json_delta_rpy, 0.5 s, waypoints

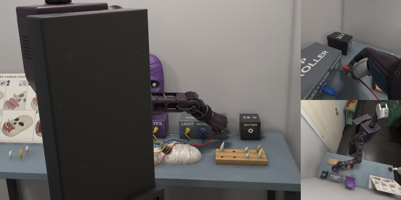R 146 -632 854, 35 -37 -86, -72 -69 0, 3, tips 15 27 104, 13 48 105, 6 37 55, -9 36 48, -18 35 44. Base. Camera -813 347 1390, 79 -55 -28, -58 -81 -5

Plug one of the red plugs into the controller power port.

{"arm": {"position": {"x": 0.5, "y": -0.1, "z": -2.2}, "rotation": {"roll": 0.1, "pitch": 0.0, "yaw": 0.5}, "grip": 0.00, "thumb": {"thumb_x": -0.9, "thumb_y": 4.0, "thumb_z": -1.0}, "index": {"index_x": 1.0, "index_y": -4.0, "index_z": -1.0}, "middle": {"middle_x": 0.0, "middle_y": 0.0, "middle_z": 1.0}, "ring": {"ring_x": 0.0, "ring_y": -0.9, "ring_z": 1.2}, "little": {"little_x": 0.9, "little_y": -0.7, "little_z": 1.2}}}
